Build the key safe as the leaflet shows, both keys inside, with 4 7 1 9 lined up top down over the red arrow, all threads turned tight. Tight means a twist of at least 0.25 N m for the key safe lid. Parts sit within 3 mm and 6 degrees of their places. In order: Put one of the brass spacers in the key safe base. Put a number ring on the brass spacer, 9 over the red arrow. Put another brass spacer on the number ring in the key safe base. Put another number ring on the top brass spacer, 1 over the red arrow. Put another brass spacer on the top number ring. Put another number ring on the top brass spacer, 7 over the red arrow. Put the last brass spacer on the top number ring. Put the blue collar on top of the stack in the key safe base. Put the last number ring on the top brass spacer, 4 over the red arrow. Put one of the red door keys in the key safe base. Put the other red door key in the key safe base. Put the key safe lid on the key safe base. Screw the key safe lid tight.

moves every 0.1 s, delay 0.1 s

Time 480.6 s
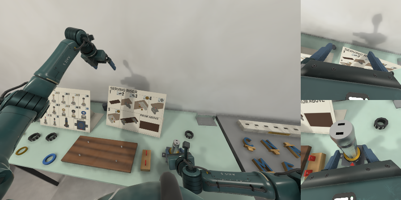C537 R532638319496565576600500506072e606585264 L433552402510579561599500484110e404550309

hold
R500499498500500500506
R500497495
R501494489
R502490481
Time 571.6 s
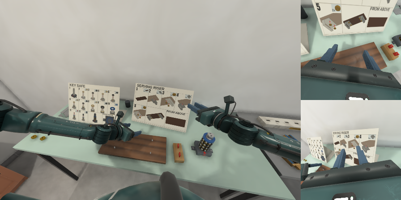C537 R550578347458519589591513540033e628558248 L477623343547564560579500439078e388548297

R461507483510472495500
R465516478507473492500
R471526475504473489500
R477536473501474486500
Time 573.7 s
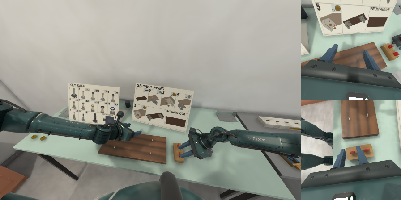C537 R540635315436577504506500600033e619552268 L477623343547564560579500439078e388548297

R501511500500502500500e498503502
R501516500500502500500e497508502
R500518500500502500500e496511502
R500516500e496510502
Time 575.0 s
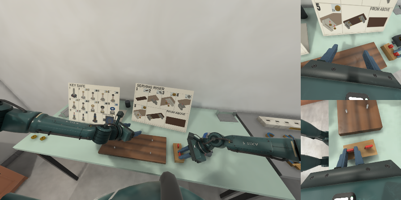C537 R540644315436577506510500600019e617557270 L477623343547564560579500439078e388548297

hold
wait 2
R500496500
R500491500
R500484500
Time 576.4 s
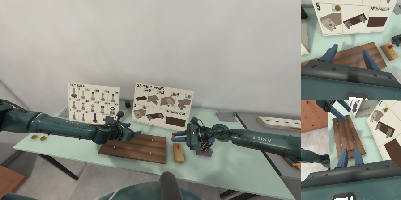C537 R528615328421553532533492594019e621554264 L477623343547564560579500439078e388548297

R499458535509523518500
R509461534506525516500
R518465532504527513500
R527470529502528511500e503484501
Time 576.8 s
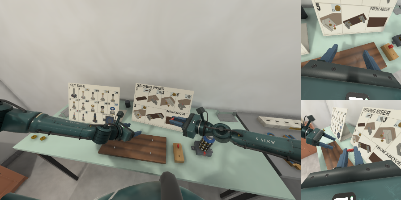C537 R529597343429528565566494575019e622557262 L477623343547564560579500439078e388548297

R535478525499528509500e504487498
R542486519496529506500
R545494512492528504500
R548502503488527501500
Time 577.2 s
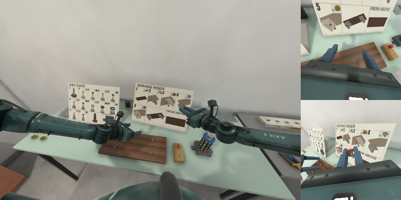C537 R545588352459524588591506541019e624550262 L477622343547564560579500439078e388548297

R550509494485526499500
R548515484481523498500
R543519477479519497500
R537520471478515496500
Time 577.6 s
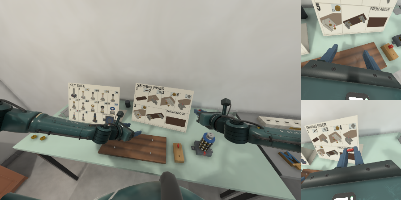C537 R566593348492546588599510503019e626543258 L477622343547564560579500439078e388548297

R530519468479512496500
R522515469481508496500e504486490
R516512471483505497500
R511509479487503498500
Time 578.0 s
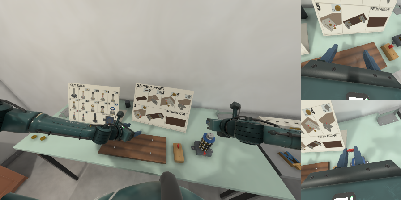C537 R578601334508570571599504486019e629537252 L477623343547564560579500439078e388548297

R507506487492502499500
R503503494 L500500500
R501501498499500499500
hold
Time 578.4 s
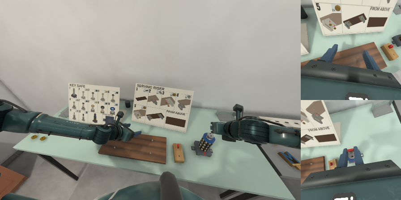C537 R581603329511577563598501483019e629536250 L477623343547564560579500439078e388548297

hold
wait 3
R499501501
R497503501500501500500
R497505501
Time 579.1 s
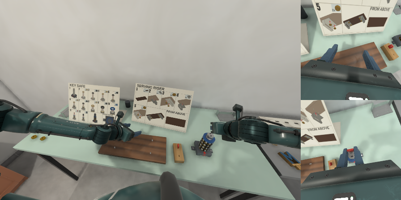C537 R580603329511577563599500483019e629536250 L477623343547564560579500439078e388548297

R497506501
R498507500
R499508500
R500507500
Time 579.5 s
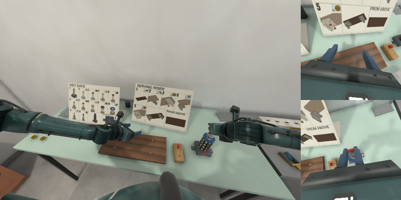C537 R579606329512577563598500482019e628537253 L477623343547564560579500439078e388548297

R500505500
hold
hold
hold
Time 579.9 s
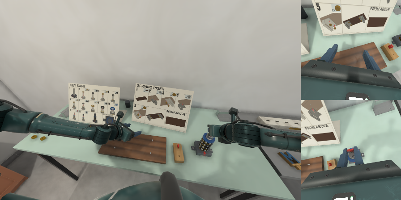C537 R579608329512577563598500482019e628537253 L477623343547564560579500439078e388548297

R500504500
R500508500
R500511500
R499509500
R499505500
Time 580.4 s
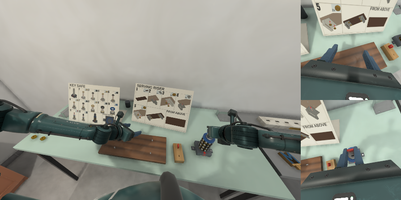C537 R579611329512577563598500482019e628539254 L477623343547564560579500439078e388548297

R499502500
hold
hold
R499500500500499501514
hold
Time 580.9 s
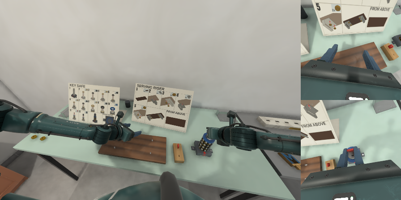C537 R579612329512577563598500482019e628539254 L477623343547564560579500439078e388548297

R499500500500500500500
hold
hold
R501496500500503500500
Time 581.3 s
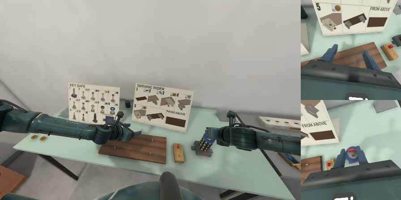C537 R579612329511577563598500482033e628539254 L477623343547564560579500439078e388548297

R502491500499506500500
R501485500499511501500
R498481500499515501500
R492484500498518501500
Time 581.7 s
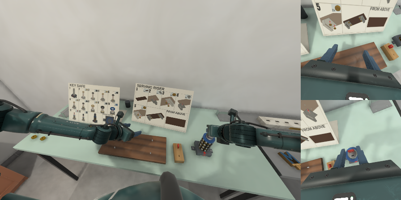C537 R580608329517577561596501473033e627538256 L477623343547564560579500439078e388548297

R485490501498519501500e480492534
R479496501498519501500
R476498501498519501500
R474500500497518501500
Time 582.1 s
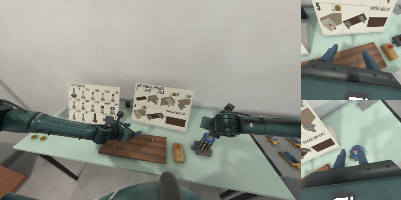C537 R574603329531580552585501448033e619535269 L477622343547564560579500439078e388548297

R474502500498518502500
R476507500498519502500
R480512500499518502500
R483518499499518502500
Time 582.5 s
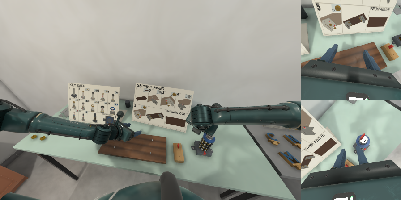C537 R563604329542582538567501426033e606537283 L477622343547564560579500439078e388548297

R484522499499518503500
R485523499499518503500
R485523498499518502500e478515512
R485524498500518502500
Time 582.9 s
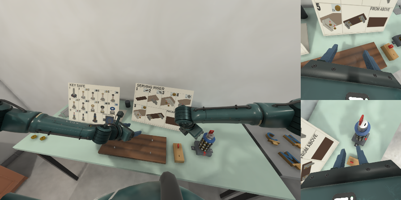C537 R555613329547585524544501410033e596545291 L477622343547564560579500439078e388548297

R485524499500518503500
R485524499499518503500
R484522499499518503500
R484522498499518502500
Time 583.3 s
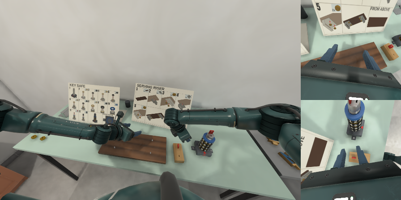C537 R549624329549587510517501401033e586553295 L477623343547564560579500439078e388548297

R486521498500516502500
R489516499500512502500
R493510500500508502500
hold
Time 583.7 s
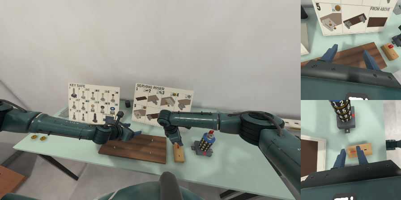C537 R543633328547588497493500400033e579561296 L477623343547564560579500439078e388548297

R499501500
hold
hold
hold
R499507499
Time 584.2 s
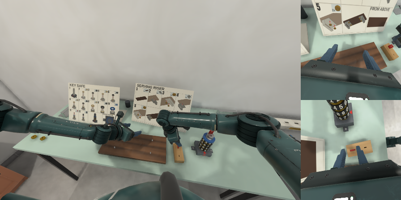C537 R542634328546589495490500401033e578562296 L477623343547564560579500439078e388548297

R498514498500499499500
R498519498
R499521499
R500517500
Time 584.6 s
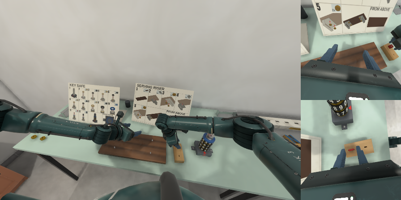C537 R541640328547588496491500400033e576565295 L477623343547564560579500439078e388548297

R500512500
hold
R500502500
hold
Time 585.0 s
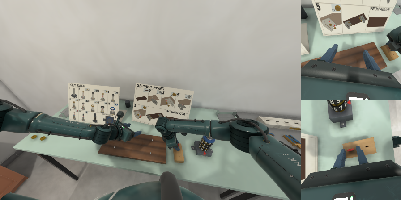C537 R541644328547588496491500400033e574568295 L477623343547564560579500439078e388548297

R500500499500500500467
hold
R500500500
hold
hold
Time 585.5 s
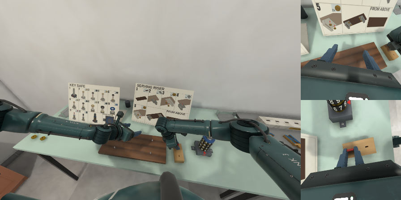C537 R541644328547588496491500400019e575568295 L477623343547564560579500439078e388548297

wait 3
R500496500
R500491500
R500483501e504488503
R500477501
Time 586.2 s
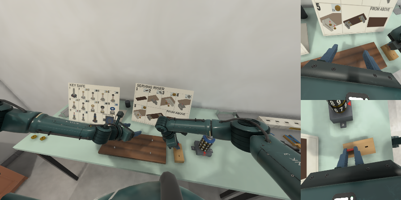C537 R541643327547588496491500400019e575567295 L477623343547564560579500439078e388548297

R502473500500497500500
R505470500499494500500
R509469501499490500500
R511468501500486500500
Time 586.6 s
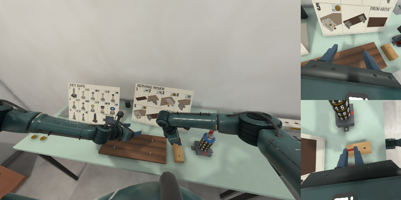C537 R542631328547588498495500400019e579560296 L477623343547564560579500439078e388548297

R512466501500483500500
R513466500499482499500
R514466500499481499500
R514466501500481500500e523473491
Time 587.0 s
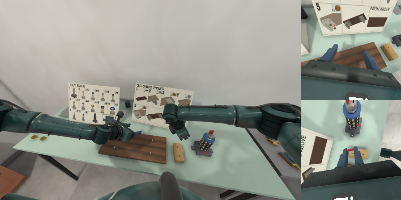C537 R547616328546588509520500402019e588550294 L477623343547564560579500438078e388548297

R513466501500482500500
R513466500499482500500
R512466500499482500500
R512467501500482500500
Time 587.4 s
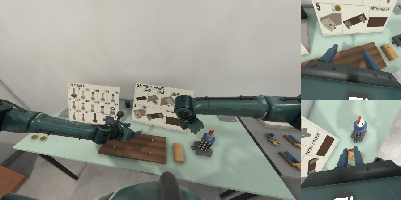C537 R553601327541588522547500412019e599539289 L477622343547564560579500439078e388548297

R513467501500482500500
R513468500500482499500
R514474499500481499500
R516484499499481500500
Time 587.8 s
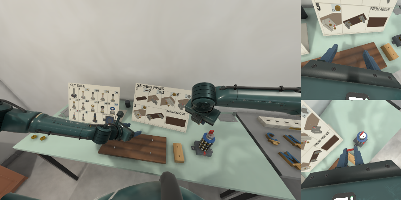C537 R558587327534588533570500428019e608531281 L477622343547564560579500439078e388548297

R521499499499482500500
R524513497500482500500
R525521496500481500500
R525522496500481500500
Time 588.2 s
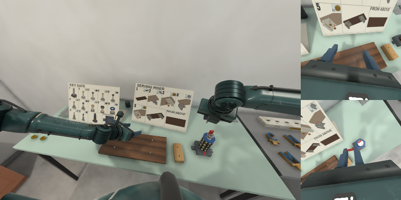C537 R567585326523588541587500451019e620532268 L477623343547564560579499439078e388548297

R524522496500483500500
R522521496500484500500
R517515497500488500500
R511508499500493500500
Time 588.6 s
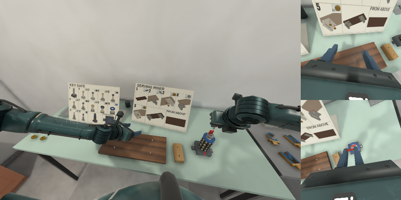C537 R577595325512588546597500476019e628538253 L477622343547564560579500439078e388548297

R505505500
R501502500500499500500
hold
hold
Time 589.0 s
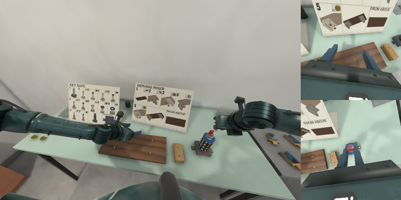C537 R580597325508588547598500483019e630539248 L477623343547564560579500439078e388548297

hold
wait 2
R499502500
R498505499
R498509499499500500500
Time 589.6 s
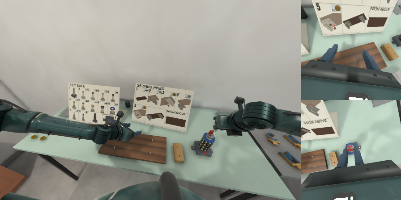C537 R580598325508588547598500483019e630539249 L477622343547564560579500439078e388548297

R497511499e498500505
R497512499
R497512499
R498511500
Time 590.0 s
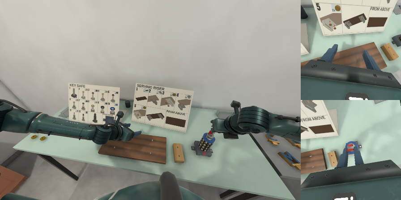C537 R579603324508588546598500483019e629540250 L477623343547564560579500439078e388548297

R499510500
R500509500
R500507499
R500505500
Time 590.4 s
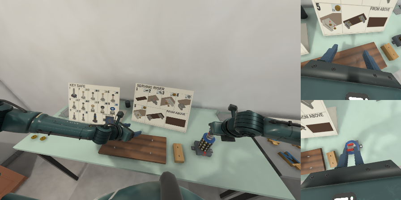C537 R578607324508588546598500483019e629542251 L477623343547564560579500439078e388548297

R500505500
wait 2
R500503500
R500501500
R500499500
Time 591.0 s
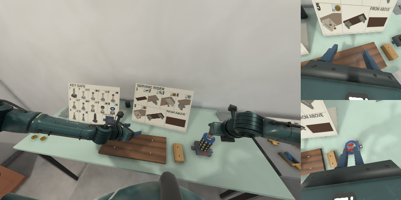C537 R578607324509588547598500482019e629542252 L477623343547564560579500439078e389548297

R500498500
hold
R501500501
R501502501
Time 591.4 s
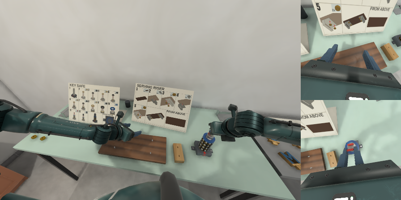C537 R578606324508588546598500483019e629542251 L477623343547564560579500439078e388548297

R500504501
R500504500
R500505500
hold
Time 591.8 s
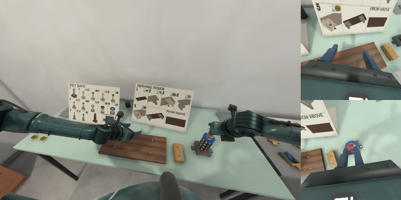C537 R579607325509588547598500482019e629542252 L477623343547564560579500439078e389548297

hold
hold
R499504499
R499508499
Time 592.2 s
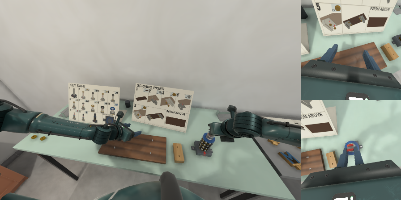C537 R579608325509588547598500482019e629542252 L477623343547564560579500439078e388548297

R499510499
R499510499
hold
hold
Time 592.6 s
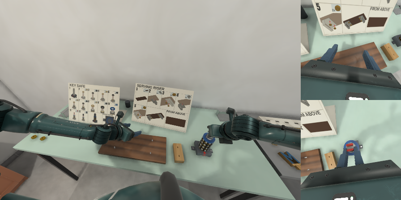C537 R579612325509588547598500482019e628544252 L477623343547564560579500439078e388548297

hold
R499501499500499500514
hold
hold
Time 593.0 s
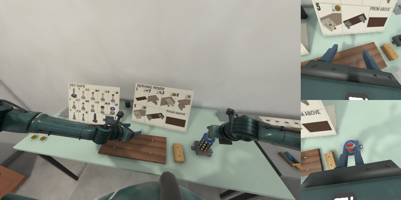C537 R578612325509588547599500483024e629544252 L477623343547564560579500439078e388548297

hold
R500497499
R499493496
R499485492
